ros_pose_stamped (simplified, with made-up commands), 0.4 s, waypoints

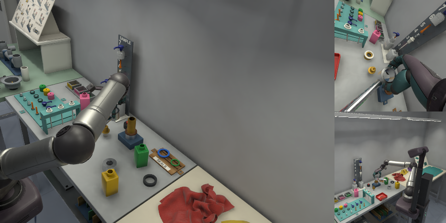R 555 -25 181, 2 1 -100, 71 71 3, 47, tips 15 15 125, 23 77 125, 5 76 125, -10 42 56, -22 42 51. Base. Camera -160 -702 857, 72 41 -55, 56 -82 13
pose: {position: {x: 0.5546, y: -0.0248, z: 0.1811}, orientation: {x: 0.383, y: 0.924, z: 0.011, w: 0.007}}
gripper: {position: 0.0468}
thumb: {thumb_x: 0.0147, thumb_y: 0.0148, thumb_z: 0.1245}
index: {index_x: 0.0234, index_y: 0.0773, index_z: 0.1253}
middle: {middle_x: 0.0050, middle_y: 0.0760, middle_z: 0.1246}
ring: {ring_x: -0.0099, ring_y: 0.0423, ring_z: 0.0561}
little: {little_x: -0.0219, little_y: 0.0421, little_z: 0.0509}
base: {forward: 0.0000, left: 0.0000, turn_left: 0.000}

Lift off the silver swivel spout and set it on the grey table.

pose: {position: {x: 0.5118, y: 0.0161, z: 0.1432}, orientation: {x: 0.212, y: 0.977, z: 0.020, w: 0.008}}
gripper: {position: 0.0318}
thumb: {thumb_x: 0.0209, thumb_y: 0.0685, thumb_z: 0.1012}
index: {index_x: 0.0207, index_y: 0.0472, index_z: 0.1162}
middle: {middle_x: 0.0050, middle_y: 0.0480, middle_z: 0.1146}
ring: {ring_x: -0.0100, ring_y: 0.0429, ring_z: 0.0556}
little: {little_x: -0.0214, little_y: 0.0417, little_z: 0.0511}
